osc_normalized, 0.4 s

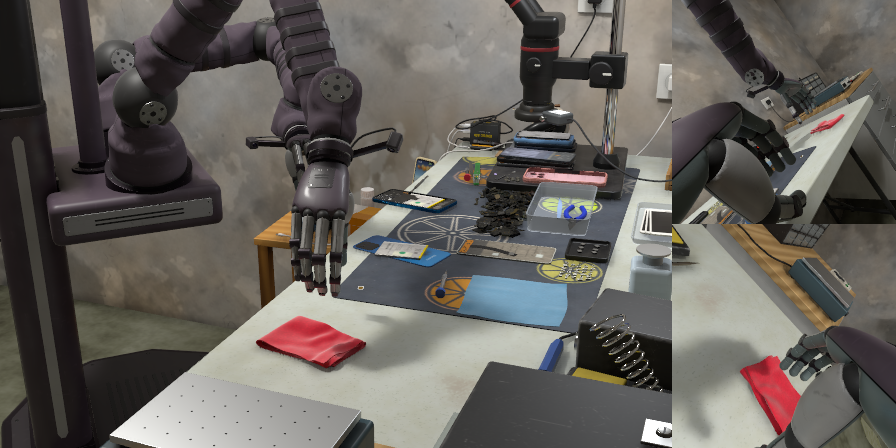R 228 -722 86, -2 -2 -100, -48 -88 3, 91, tips 15 -11 140, 21 95 141, 4 95 140, -13 96 136, -27 99 121. L 306 -347 70, -14 -66 -74, 8 74 -67, 30, tips 15 -20 140, 21 -65 141, 4 -65 141, -13 -65 136, -27 -68 121. Camera -153 -1778 564, 32 88 -34, 94 -35 -3

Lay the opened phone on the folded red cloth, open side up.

[0.175, 0.250, 0.067, 0.019, -0.007, 0.452, -0.60, 0.000, 0.000, 0.000, 0.000, 0.000, 0.000, 0.000, 0.000, 0.000, 0.000, 0.000, 0.000, 0.000, 0.000, 0.000, 0.406, 0.436, -0.032, -0.002, -0.018, 0.033, 0.48, 0.000, 0.000, 0.000, 0.000, 0.000, 0.000, 0.000, 0.000, 0.000, 0.000, 0.000, 0.000, 0.000, 0.000, 0.000]
